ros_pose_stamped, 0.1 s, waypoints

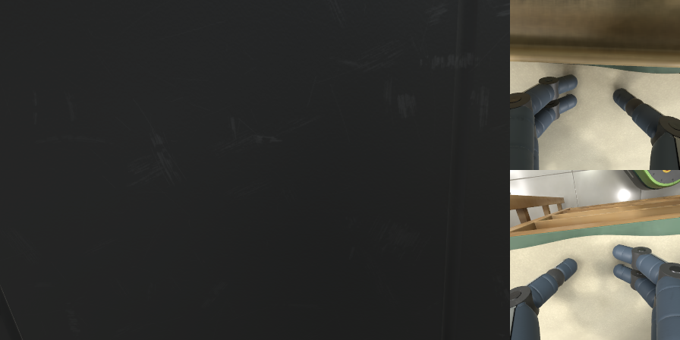R 536 19 21, -1 1 -100, -75 66 1, 38, tips 0 -28 145, 12 27 147, -12 27 147. L 701 205 20, -1 1 -100, 75 -66 -2, 38, tips 0 28 146, 12 -27 147, -12 -27 146. Base. Camera -263 -30 635, 93 11 -35, 7 -99 -12
right_pose: {position: {x: 0.5355, y: 0.0193, z: 0.0212}, orientation: {x: 0.412, y: -0.911, z: -0.006, w: 0.004}}
right_gripper: {position: 0.0379}
right_thumb: {thumb_x: 0.0000, thumb_y: -0.0279, thumb_z: 0.1455}
right_index: {index_x: 0.0115, index_y: 0.0270, index_z: 0.1467}
right_middle: {middle_x: -0.0115, middle_y: 0.0271, middle_z: 0.1466}
left_pose: {position: {x: 0.7008, y: 0.2052, z: 0.0201}, orientation: {x: -0.912, y: -0.410, z: 0.003, w: 0.007}}
left_gripper: {position: 0.0379}
left_thumb: {thumb_x: 0.0000, thumb_y: 0.0283, thumb_z: 0.1457}
left_index: {index_x: 0.0115, index_y: -0.0268, index_z: 0.1468}
left_middle: {middle_x: -0.0115, middle_y: -0.0267, middle_z: 0.1464}
base: {forward: 0.0000, left: 0.0000, turn_left: 0.000}

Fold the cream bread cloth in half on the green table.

right_pose: {position: {x: 0.5351, y: 0.0196, z: 0.0184}, orientation: {x: 0.412, y: -0.911, z: -0.006, w: 0.004}}
right_gripper: {position: 0.0384}
right_thumb: {thumb_x: 0.0000, thumb_y: -0.0284, thumb_z: 0.1454}
right_index: {index_x: 0.0115, index_y: 0.0271, index_z: 0.1466}
right_middle: {middle_x: -0.0115, middle_y: 0.0272, middle_z: 0.1465}
left_pose: {position: {x: 0.7009, y: 0.2053, z: 0.0164}, orientation: {x: -0.912, y: -0.411, z: 0.003, w: 0.007}}
left_gripper: {position: 0.0380}
left_index: {index_x: 0.0115, index_y: -0.0269, index_z: 0.1468}
left_middle: {middle_x: -0.0115, middle_y: -0.0268, middle_z: 0.1464}
base: {forward: -0.0003, left: 0.0006, turn_left: -0.001}
